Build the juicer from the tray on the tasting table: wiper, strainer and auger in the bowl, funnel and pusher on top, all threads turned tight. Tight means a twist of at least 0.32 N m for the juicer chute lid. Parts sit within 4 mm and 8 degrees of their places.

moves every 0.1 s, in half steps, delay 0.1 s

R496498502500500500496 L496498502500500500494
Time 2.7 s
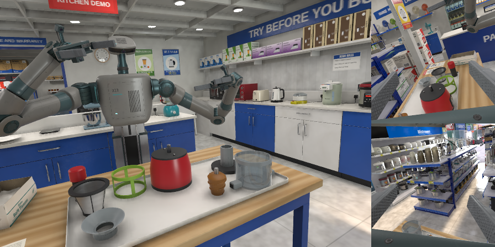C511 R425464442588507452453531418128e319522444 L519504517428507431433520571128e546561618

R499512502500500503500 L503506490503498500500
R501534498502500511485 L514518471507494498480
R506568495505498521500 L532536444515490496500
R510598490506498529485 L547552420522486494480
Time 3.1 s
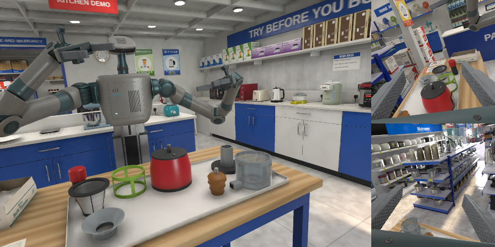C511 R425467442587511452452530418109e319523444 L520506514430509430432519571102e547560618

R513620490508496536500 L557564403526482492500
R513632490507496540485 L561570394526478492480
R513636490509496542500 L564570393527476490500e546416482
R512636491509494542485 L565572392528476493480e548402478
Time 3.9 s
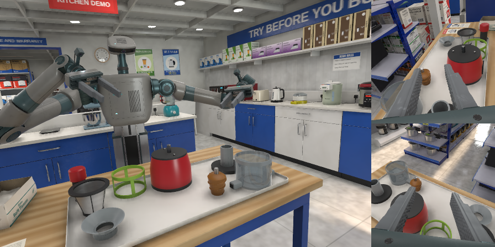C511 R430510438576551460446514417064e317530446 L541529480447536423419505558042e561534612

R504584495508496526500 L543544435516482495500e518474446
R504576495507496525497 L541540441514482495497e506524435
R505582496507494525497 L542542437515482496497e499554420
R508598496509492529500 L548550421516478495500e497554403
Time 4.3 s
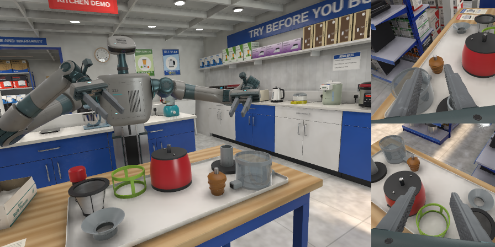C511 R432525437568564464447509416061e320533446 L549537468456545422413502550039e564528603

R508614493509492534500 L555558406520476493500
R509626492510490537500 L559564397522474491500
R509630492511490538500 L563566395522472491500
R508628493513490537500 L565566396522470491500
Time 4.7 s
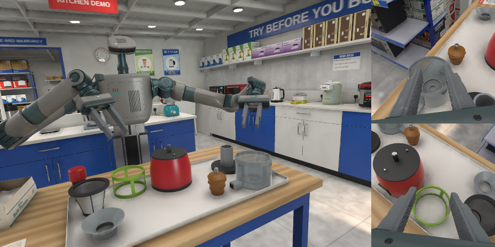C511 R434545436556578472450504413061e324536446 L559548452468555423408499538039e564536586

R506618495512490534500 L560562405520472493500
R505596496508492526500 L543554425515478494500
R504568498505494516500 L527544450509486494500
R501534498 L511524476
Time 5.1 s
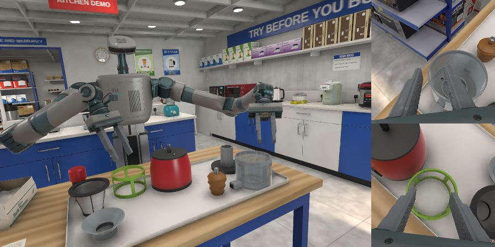C511 R436565434541589480455501411061e330540446 L569559436481565426403499525039e561539567

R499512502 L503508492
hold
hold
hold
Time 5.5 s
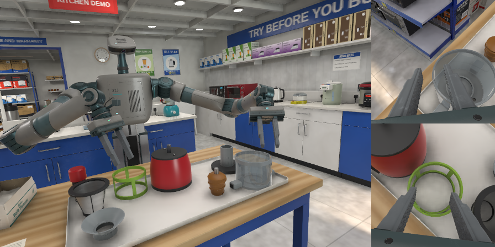C511 R436568434539590481456500410061e332542447 L570562434483566427403500523039e560540563

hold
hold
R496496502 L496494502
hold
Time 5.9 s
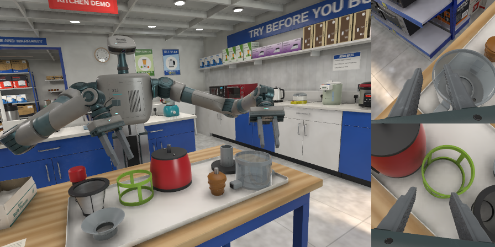C511 R436568434539590481456500410061e332542447 L570562434483566426403500523039e560541563

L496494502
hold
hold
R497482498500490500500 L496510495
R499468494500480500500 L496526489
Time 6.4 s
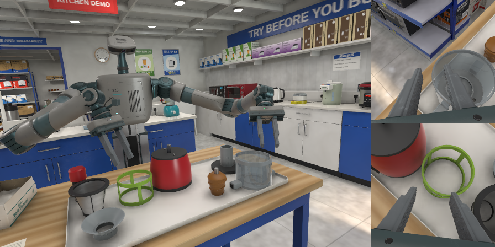C511 R436568434539590481456500410061e331542447 L570561434483566426403500523039e560540563

R507464480500468500500 L493546482
R515476469500462500500 L491554478
R524490458500458500500 L494556478500498500500
R526502455498458499500 L493552480
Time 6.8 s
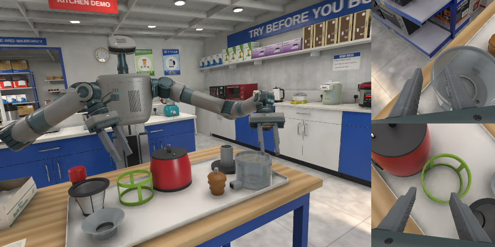C511 R438563430542590489473500404061e332538445 L569569431483566426403500523039e558543561

R526510455498458499500 L494540485
R527512457498460499500 L494524491
R522516467500468500500 L495510496
R517520477500478500500 L497502500
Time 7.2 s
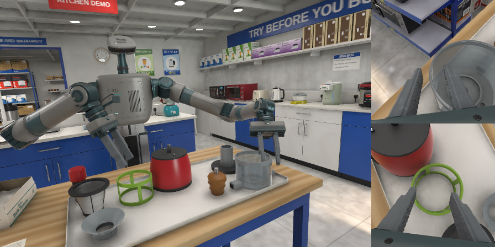C511 R442565423543590498495500400061e336536444 L569576428483566426402500522039e556547559

R508516489498488499500
R502508497
hold
L497496500500500500461
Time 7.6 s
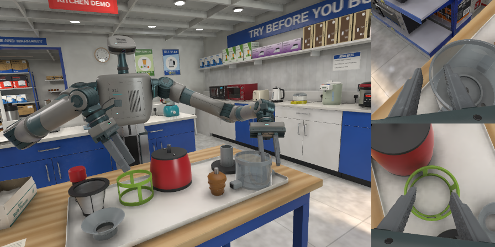C511 R445568420544590503506500400061e339536444 L568577428484566426402500522039e556547559

hold
hold
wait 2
L499496502
L499490502
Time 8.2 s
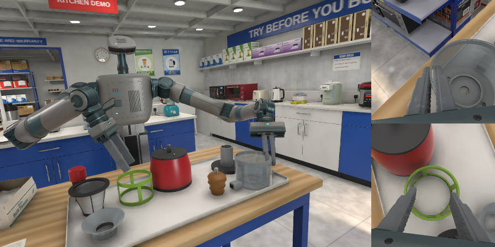C511 R445568420544590502506500400061e339536444 L568577428483566427402500522008e556547559

L499470502
L497440500
L494406501
L489382504
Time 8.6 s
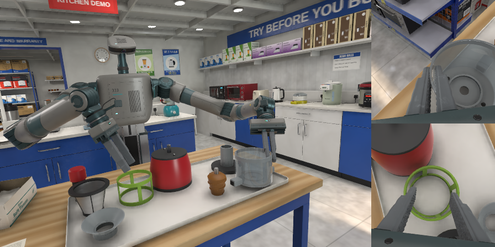C511 R445568420544590502506500400061e339536444 L569573428484566427402500522008e557545558

L475372507
L457374508
L428392509
L406412513499500502500e501488488
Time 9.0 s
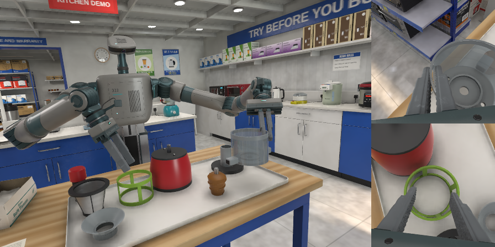C511 R445568420544590502506500400061e339536444 L566553429484566427402500522008e560537557

L386434516e499498492
L377450518
L373460518
L371464519
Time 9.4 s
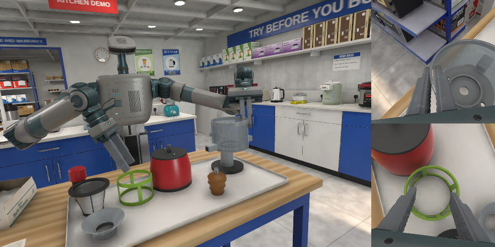C511 R445568420544590502506500400061e339536444 L546540431485566426402501521008e560535556

L370464518
L370462518
L371462516
L371464516
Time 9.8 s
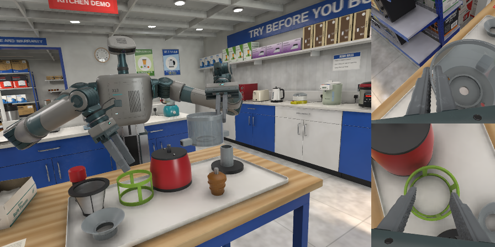C511 R445568420544590502506500400061e339536444 L526535433484566426402501521008e559535552

L370466518500500503500
L371470519
L380488518
L395508514500500500500
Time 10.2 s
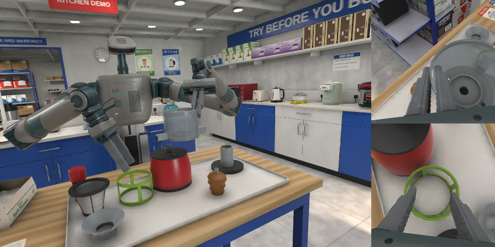C511 R445568420544590502506500400061e339536444 L502529436485566426402500521008e555534542

R498498503 L427524511
L460528507
L485520506
L496508505500502503500
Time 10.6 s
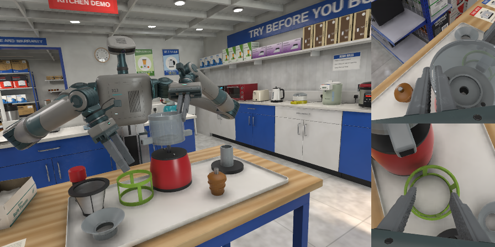C511 R444568420544590502506500400061e339536444 L490533437485566426402501520008e551537535

L498500503
hold
hold
L496504502
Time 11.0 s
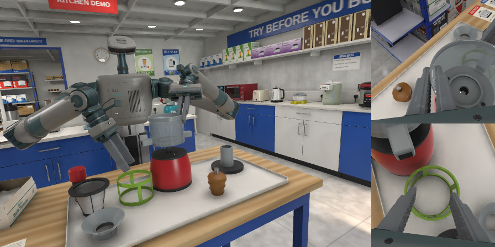C511 R445568420544590502506500400061e339536444 L490534438484566426402500521008e551538536

L494512501502502501500
L494524501
L497530500
L499534502
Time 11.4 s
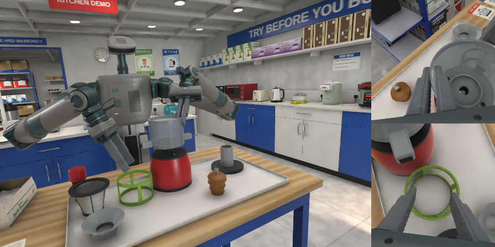C511 R444568420544590502506500400061e339536444 L490537437483566427402500522008e551539536

L498536503
L496530502
L498520503
L498514503
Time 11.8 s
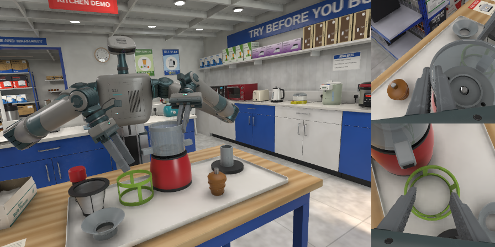C511 R445568420544590502506500400061e339536444 L490543437483566427402500522008e550543539

L497510500
hold
hold
hold
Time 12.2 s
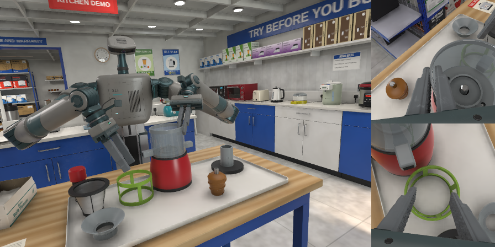C511 R445568420544590502506500400061e339536444 L490545437483566427403500523008e550544540

L497496500500500500500
hold
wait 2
L498496503
hold
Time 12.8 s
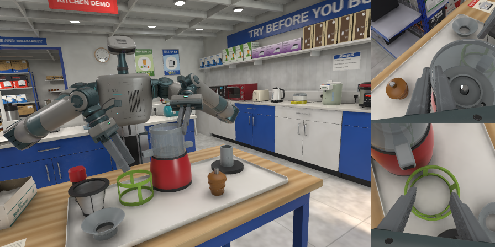C511 R445568420544590502506500400061e339536444 L490545437483566427403500523008e550544540

hold
hold
R499502502 L499496502502500501520
R502516501 L497498500500500500500
R506536502
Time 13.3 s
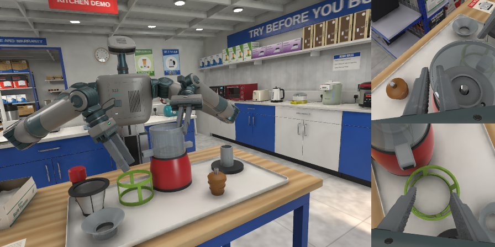C511 R445568420544590502506500400061e339536444 L490545437483566427403500523028e550544540

R512552501
R513558502 L499496502
R510548503 L499480502
R508532503 L499458502500498500500
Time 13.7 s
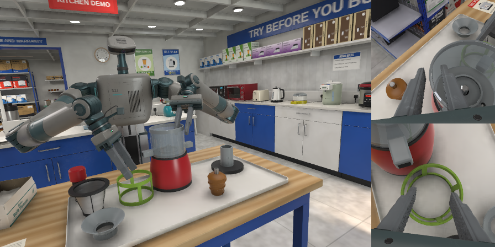C511 R446575420544590502506500400061e340540445 L490545437483566427403500523028e550544540

R503514502500500500500 L500430500
R500504503500500500528 L511414496500500500516
R499500502 L540422483
R499498502500500500531 L574442470500502500528
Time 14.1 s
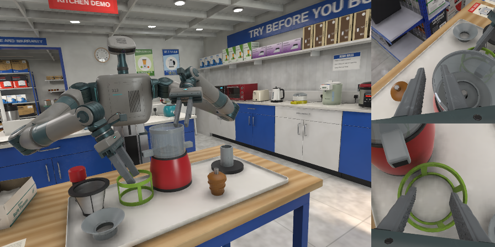C511 R447580420544590503506500400063e341543446 L490536437483566427402500522030e551539536

L600472459500502500500
R500492500 L608498455498504499509
R506478489 L600536459
R513458472 L583566465498502499500
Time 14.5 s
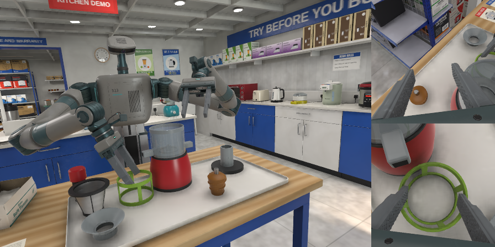C511 R448580420543590503506500400089e341542446 L505529431482566427403500524067e554534538

R525438449 L561592475499502502500
R533420435 L543606482
R530398445 L524614491498502499500
R519380464 L514612495498502499500
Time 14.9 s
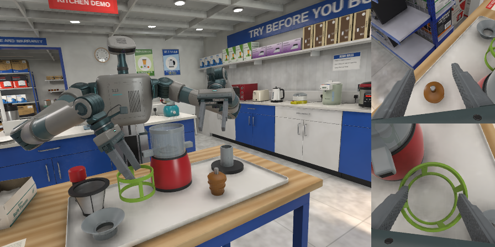C511 R451571413543590503506500400089e347536443 L518543425480566428403499526067e554540544

R507368488 L504592498
R502364501 L498566496
R503364510 L497536498
R507364518
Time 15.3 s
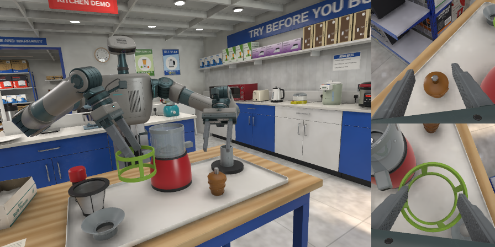C511 R454550408543590503506500400089e353522440 L520560424479566427404500527067e553548549

R512366524 L497502500
R520370537e540424500
R528380553e549436504
R537394567e552440506
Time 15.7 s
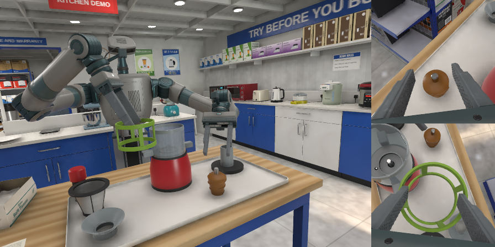C511 R457527412544590503506500400089e358508439 L520563424480566427404500527067e553549550

R550416584
R557440597
R564468609
R564492612
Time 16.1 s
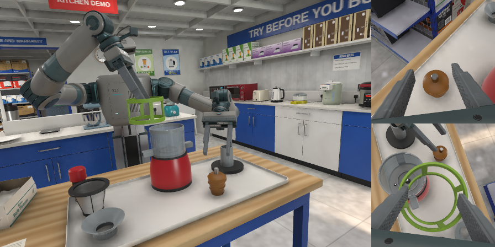C511 R465511425543590502506500400089e367498440 L520562424480566427404500527067e553549550

R556524599
R545548581
R528556550
R511546526
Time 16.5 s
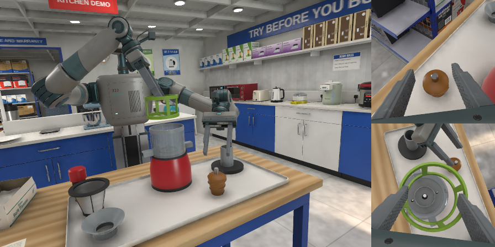C511 R475514443543590502506500400089e375499442 L520563424480566427404500527067e553549550

R501526508
hold
hold
hold
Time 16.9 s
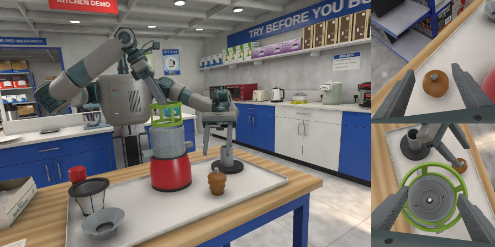C511 R477520445543590502506500400089e375504442 L520563424480566427404500527067e553549550

R493500502
R489502502
R487504500
R492506501
R496512502
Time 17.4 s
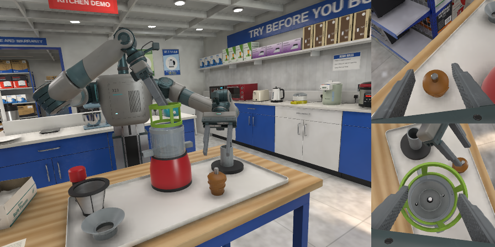C511 R476521446543590503506500400089e374504442 L520563424480566427404500527067e553549550

R498518503
R496516502
hold
hold
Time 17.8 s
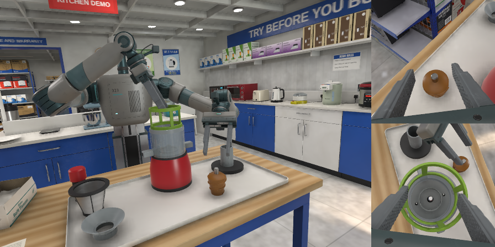C511 R476523446543590503506500400089e374506442 L520563424480566427404500527067e553549550

hold
hold
R499512502
R497528500
R497550500
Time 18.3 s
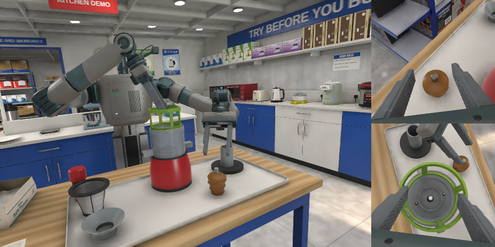C511 R476524446544590503506500400089e374507442 L520563424480566427404500527067e553549550

R496564502e492550501
R498572503e490558503
R498574503e492558504
R496566502
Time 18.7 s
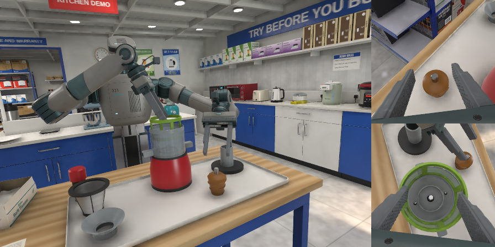C511 R476533446543590503506500400089e372514442 L520563424480566427404500527067e553549550

R496558502
R497538500
R497522500
R497508500
